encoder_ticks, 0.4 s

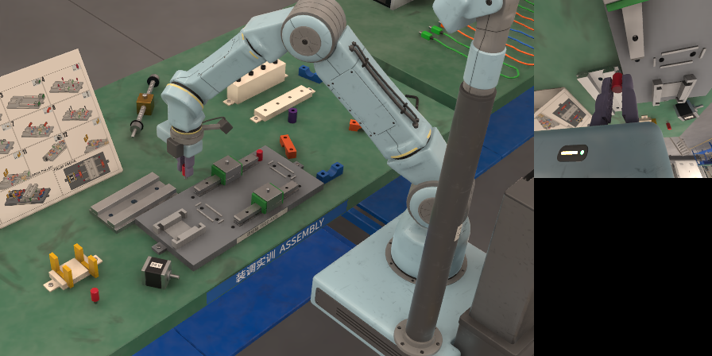R joints -27 38 -1 99 -12 50 -78, 537 233 79, 1 0 -100, -100 0 -1, 13. Torso joints 523. Base. Camera -554 1141 1217, 53 -56 -63, -70 -71 4
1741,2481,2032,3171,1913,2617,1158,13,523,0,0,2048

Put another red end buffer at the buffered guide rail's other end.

1707,2478,2018,3238,1953,2545,1186,1,523,0,0,2048
